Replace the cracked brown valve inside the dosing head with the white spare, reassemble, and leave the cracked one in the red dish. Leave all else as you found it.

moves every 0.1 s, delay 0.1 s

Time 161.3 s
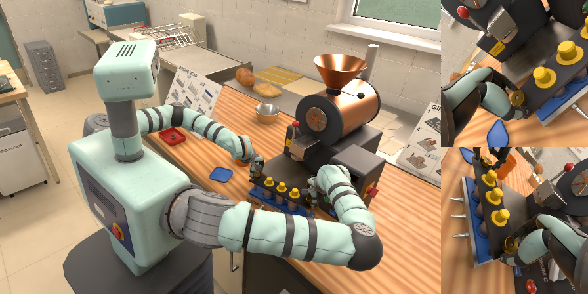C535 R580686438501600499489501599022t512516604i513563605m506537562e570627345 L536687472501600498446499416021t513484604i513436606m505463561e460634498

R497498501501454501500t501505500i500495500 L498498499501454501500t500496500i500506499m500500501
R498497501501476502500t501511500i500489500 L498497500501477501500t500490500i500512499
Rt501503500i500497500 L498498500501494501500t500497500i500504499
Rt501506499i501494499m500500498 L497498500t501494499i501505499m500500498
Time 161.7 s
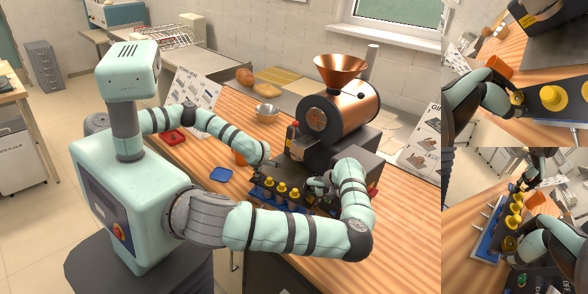C535 R580686439500600500440500580015t513520605i513559606m506537562e570633354 L536687472501600500495500400015t512481605i513442605m505464562e471628487

Rt500510497i501490497m500500497 Lt501490498i501507498m500500497
Rt501511497i501491497
R498498500500512499500t501512497i501490497m500500497 L498499500500511500500t501489498i501509498m500500497
R498498500500535499500m500500497 L498499500499535500500i501510498m500500497
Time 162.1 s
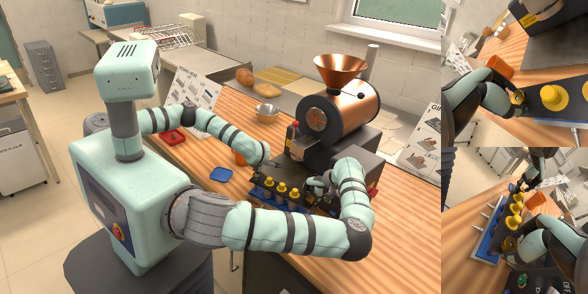C535 R580686439500600500443500582014t513521604i513558605m506537560e570633354 L536687472500600500492500400014t513480604i513442605m505463560e472627486

R498498499500550499500i501490498 L497498500499550500500
R498498500500552500500m500500497 L497498500500552500500m500500497
R498498500501550500500 L498499500500551500500
R498498500501549500500e499503499 L499499500500551499500t498491497i501511497m500500498
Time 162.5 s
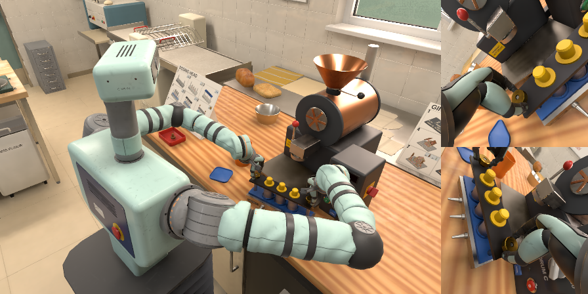C535 R580686438500600498510502599014t511521604i513558605m506537556e570626345 L536686472499600500429499429013t515479604i513442605m505463556e460633497

R498498500501550499500t503511498m500500498 L498499500500551499500m500500498
R498498501500552499500 L498499500499552500500
R499498501500554499500 L498499500499553500500
R499498501500554499500m500501499 L498498501499553499500t499492498m500499499
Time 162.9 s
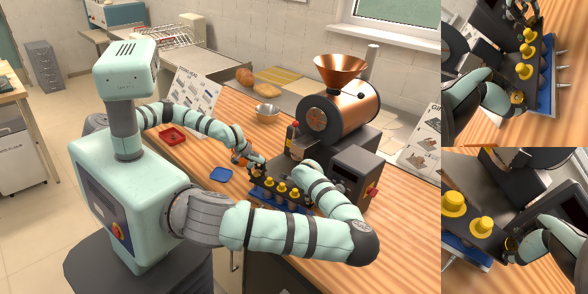C535 R580686438499600499577501564013t511521604i513558605m506537554e570629348 L536687472498600501400498500013t513478604i512442605m505463554e448634505

R498498501500554498500 L498498501499553499500
R498497501499545498500t502507499i500494499 L499498501498545499500t499495499i501507499
R499497501499523499500t501501500i500499500m500499500 L499498500498524499500t500499500i500501500m500501500
Rt500499500i500501500m500499501 L498498500499507500500t500501500i500499500m500501501
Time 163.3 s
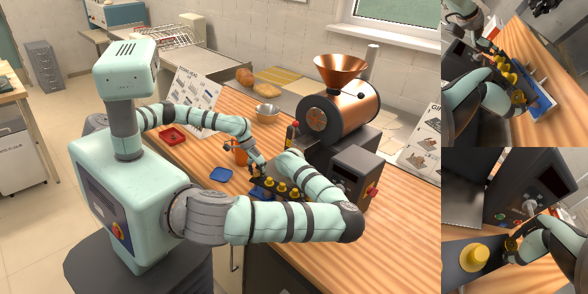C535 R580686439500600501600500499015t511521604i512558605m506538553e570631364 L536687472500600500423500564014t513479604i513441605m505462553e448635505

R499498500499501499500t501499500i501502500 Lt500502500i500499500
R499498500499492499500t501498500 L499499499500491500500i500499500
R498499500500472500500t501498500i500502500 L499499500500471500500t500503500i500499500
R498499499500455500500t501496500i500503500 L498499499501455500500i500498500
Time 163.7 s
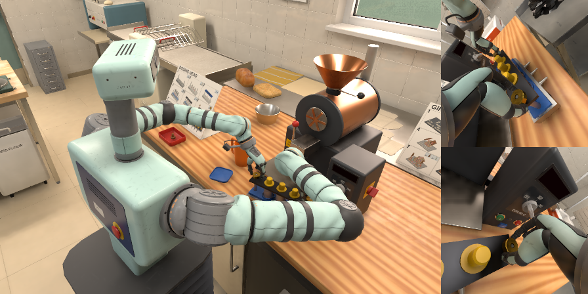C535 R580686439500600500600500508017t511518605i513560605m506537554e570631365 L536687472499600500417500556016t513480604i512439605m505463554e448635505

R499498498500448500500m500500502 L498498498500449500500e500491503
R499498498500447500500t501498500m500500505 L499498498500448499500
R499499499501447501500m500500505 L500498499500447499500m500500501
R500498499501446501500m500500505 L500497500500446500500i500501500
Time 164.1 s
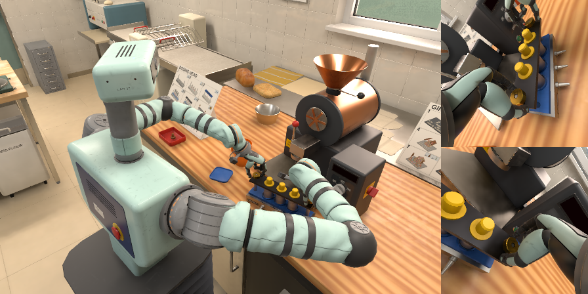C535 R579687438500600498565501576022t512515605i513563605m506536557e570631349 L535687472499600500401499483019t513482604i512437605m505463554e448631506

R501498500501447501500m500500504 L499498500501447500500t499501500m500500504
R500497500501449501500 L499499500501449500500t499502501i501500500m500500505
R499496501502461500500t500506500i499495500 L499499500501462500500t499496501i500505500m500500507
R499497501502482500500t500511500i500489500 L498498500501482501500t500491500
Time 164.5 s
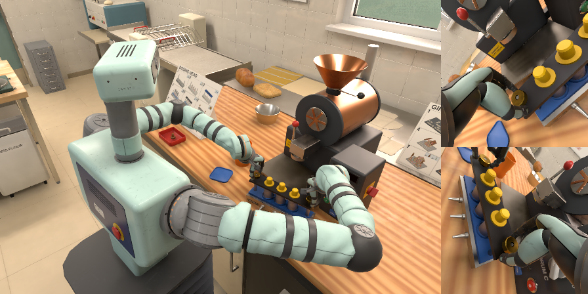C535 R580686438501600499494501600021t512515605i513563605m506536562e570628345 L536687472501600499441499419020t513483604i513438605m505464558e460631498

Rt500505499i500496499 L497498499501495501500t500495500i500505500
Rt501507498i501493498m500500498 Lt500500499i500506500
Rt501510497i502491497m500500497 Lt501496499i501505499
Lt501492498i501508498m500500498
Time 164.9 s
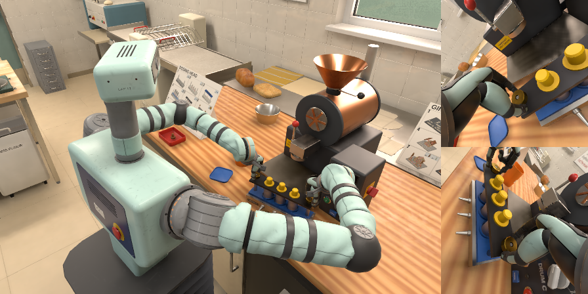C535 R580686438501600500485500599015t513520604i513558605m506536561e570629346 L536686472500600500449500414015t512481605i512441606m505464562e463630495

R498498500500511500500t501511498i501491498m500500497 L498499500500512500500t501487497i502511496m500500497
R498498500499532500500m500500497 L498499500500532500500i501511497
R497498500499545500500 L498498500500545500500m500500497
R497498500500550500500m500500497 L498498500499550500500m500500497
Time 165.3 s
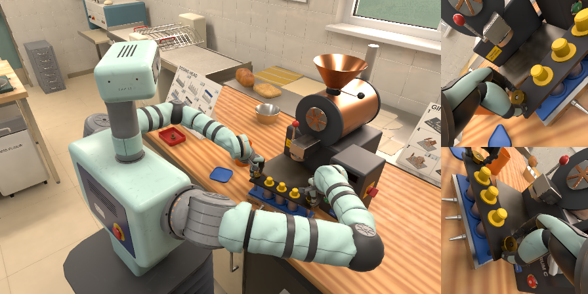C535 R580686438500600499517501599014t511521604i513558605m506537557e570627345 L536687472499600500424500434013t513479604i513442605m505464559e459631499

R498498500501552499500 L498499500499552500500e473498517
R499498500501553499500t505510498m500500498 L498499500499553499500t499490498m500500497
R499498500500553499500 L498498500499553499500
R498498500499552499500t508510498m500501498 L498498500499552499500
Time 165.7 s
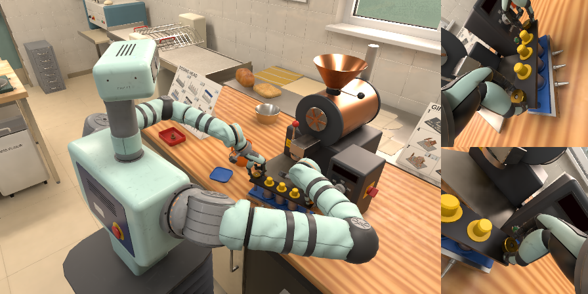C535 R580686438499600500582501557013t508521604i513557605m506537555e570628350 L536687472499600501400499508012t515477604i512441605m505463556e448631506

R497498502499552499500 L499498501499552500500t496492498m500500498
R498498502499538499500 L499498502499539499500
R498498502499517499500 L499498502498517499500t492492498i503513497m500499498
R498498501 L499498502499504500500
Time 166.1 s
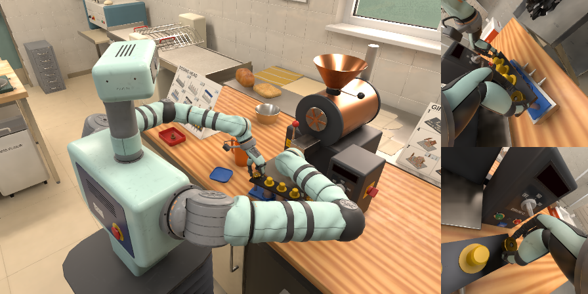C535 R580686438500600501600500498014t512521604i513558605m506537553e570630365 L536687471500600500424500565011t519477604i512442605m505463554e449634505

Lt490492498i502512497
L499499500
hold
Lt495490497
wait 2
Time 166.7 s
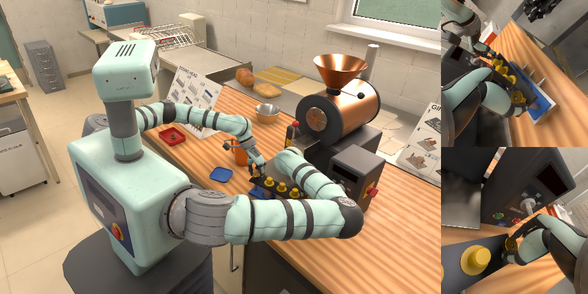C535 R580686438500600500600500497014t513521604i513558605m506537553e570630367 L536687471500600500425500566013t514479604i513442605m505463553e449634505

Rt502506499i500495499 L499498502t498494499i501506499
Rt500501500i500499500 Lt500499500i500501500
Rt500499500i500501500 Lt500501500i500499500
Rt500498500i500501500 L499498502t500502500i500499500
R499494500t500498500i500502500 L499494501t499502500i500499500
R499489499t500497500i500503500 L498490499t499503500i500499500
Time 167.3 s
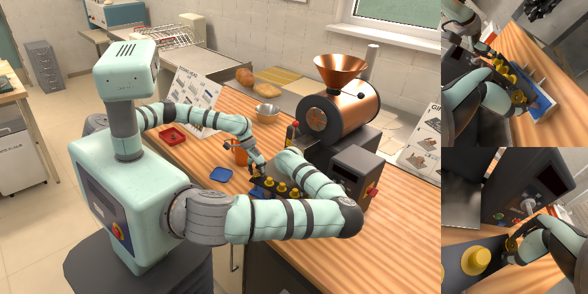C535 R580686439500600500600500497017t512519604i513560605m506537553e570630367 L536686472500600500425500566016t514480605i513439606m505463553e449634505

R498484497501496500500 L496485498499496500500t499505500i500496500m500501503
R498481495502491500500t501498500i500501500m500500501 L495481498499490500500t500502500i500498500m500501505
R497483491502484501500t501493500i500506500m500499505 L492483497498482500500t500507500i500494500m500500505
R497486488503478503500t501488500i500512500m500499506 L490488495496476500500t500511500i500489500m500500505
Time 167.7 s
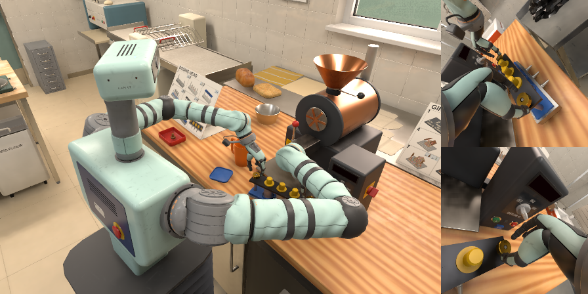C535 R580681438500600501600500503021t512517604i513562605m506537553e571627363 L535681472500600499421500561021t513484605i513436606m505463555e448630507

R497489486504474503500t500488500i500512500m500499506 L488490495495473500500t499513500i499489500m500500504
R497490485505473503500i500508500m499500505 L488490495495472500500m500500504
R498490485505473503500 L489491495495472500500i500497499
R498490486505472503500t500498500 L489492495495472500500
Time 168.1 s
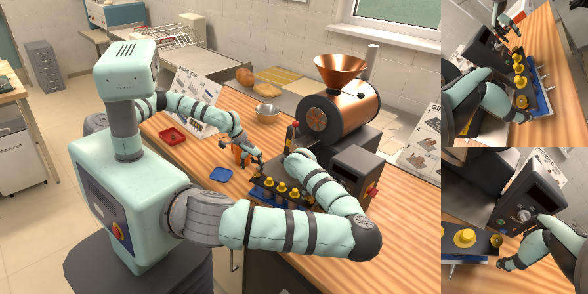C535 R578676432494600506592503540038t513505605i513574605m506536560e570625346 L531676470502600493403503525038t513496605i512426606m505464561e442623510

R497490486504472504500 L488492495495472500500
R497490486504473504500 L488491495495472500500
R497490487505474503500 L488491495495471500500
R498491489505476503500 L488491495496471500500
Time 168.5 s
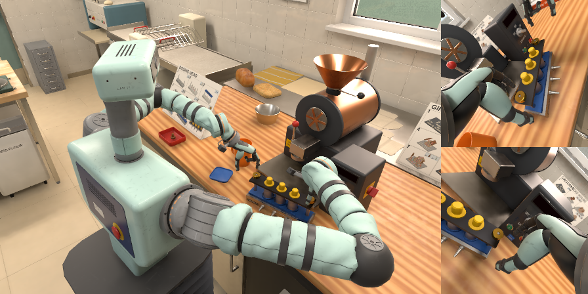C535 R577672426487599508567503574040t513503604i513575605m505536562e566619331 L526673467506599487402504482041t513498605i513425605m505463562e440620511

R499493492503482503500 L489492495496473500500
R499495495502489502500 L490493495496475500500
R498497498 L492494496497482501500
L494496498498489501500
